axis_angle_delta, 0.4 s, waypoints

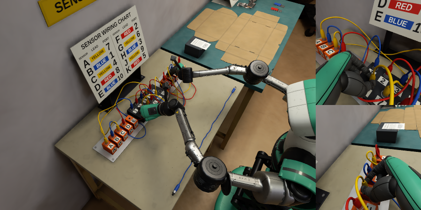R 792 -135 939, 69 5 -73, 5 -100 -2, 1, tips 17 35 124, 17 57 125, 6 45 63, -10 43 55, -22 42 51. L 777 147 916, 57 -35 -74, -57 -82 -5, 0, tips 17 -37 124, 16 -58 126, 6 -45 62, -10 -43 55, -22 -42 51. Base. Camera 346 692 1805, 33 -53 -78, -84 -55 2

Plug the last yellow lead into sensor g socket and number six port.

right position: 0.3 0.1 0.2; rotation: 0.00 1.00 0.04 0.8; gripper: 0.0; thumb: 0.2 2.9 -1.3; index: 0.5 -2.9 -1.4; middle: 0.0 0.0 0.0; ring: 0.0 0.0 0.0; little: 0.1 0.0 0.1
left position: 0.4 -0.1 -0.1; rotation: 0.15 0.99 -0.06 1.3; thumb: 0.1 -2.8 -1.3; index: 0.5 3.2 -1.6; middle: 0.0 0.1 0.1; ring: 0.0 0.0 0.0; little: 0.0 0.0 0.0
base: 0.0 0.0 0.0
